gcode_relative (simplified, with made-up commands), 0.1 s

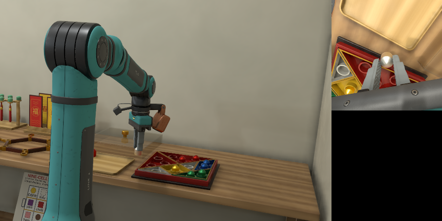R 573 192 78, 0 1 -100, 53 85 1, 24. Camera -536 -620 468, 83 53 -18, 54 -84 7

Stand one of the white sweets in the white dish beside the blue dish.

G91 G1 X9.9 Y-22.6 Z0.0 A0.0 B0.0 C0.0 S21.7
